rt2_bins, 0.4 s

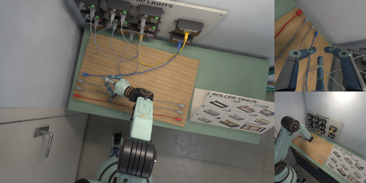R 460 180 983, 29 79 -54, 90 -4 42, 26, tips 0 -21 147, 18 10 146, -18 11 147. Base. Camera 347 27 2015, 8 -1 -100, 17 -98 2

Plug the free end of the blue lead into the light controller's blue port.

0 135 192 101 125 128 178 208 128 128 128 128 128 128 128 128 128 128 128 128
